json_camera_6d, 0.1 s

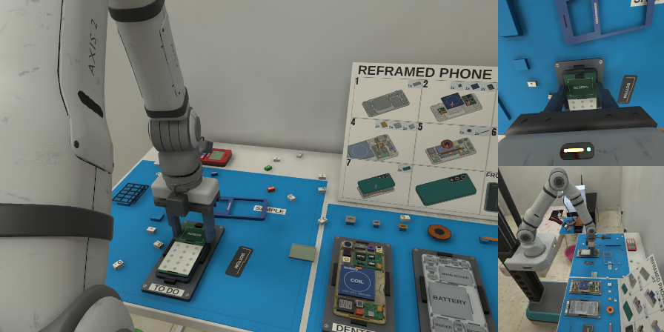R -108 128 716, 5 84 54, 96 11 -25, 58. Camera 518, -6 -84 -54
{"arm": {"position": [-0.108, 0.128, 0.716], "rotation": [0.271, -0.534, 0.801, 0.961, 0.109, -0.253], "gripper": 0.058}}

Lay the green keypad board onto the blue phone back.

{"arm": {"position": [-0.108, 0.130, 0.717], "rotation": [0.271, -0.534, 0.801, 0.961, 0.109, -0.253], "gripper": 0.053}}
